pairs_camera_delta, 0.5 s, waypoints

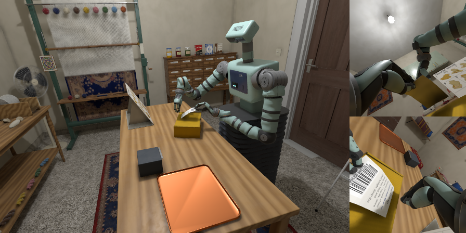R 26 -37 1215, 6 92 39, -50 36 -79, 0, tips 10 39 103, 17 37 104, 5 42 106. L 142 -55 1188, -96 20 21, 28 84 47, 0, tips 13 -32 104, 17 -40 105, 4 -43 105. Base. Camera 576, -6 -92 -39

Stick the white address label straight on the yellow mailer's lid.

R: position x=+28 y=+14 z=+2 rotation rx=+0.0 ry=+0.1 rz=-0.1 thumb thumb_x=+2 thumb_y=+4 thumb_z=-2 index index_x=+1 index_y=-1 index_z=-1 middle middle_x=-1 middle_y=-3 middle_z=-2 | L: position x=-4 y=+33 z=+15 rotation rx=+0.4 ry=+0.1 rz=-0.2 grip=+1 thumb thumb_x=+2 thumb_y=-10 thumb_z=-3 index index_x=-1 index_y=+7 index_z=-3 middle middle_x=+0 middle_y=+3 middle_z=-2 | base forward=+0 left=+0 turn_left=+0.0
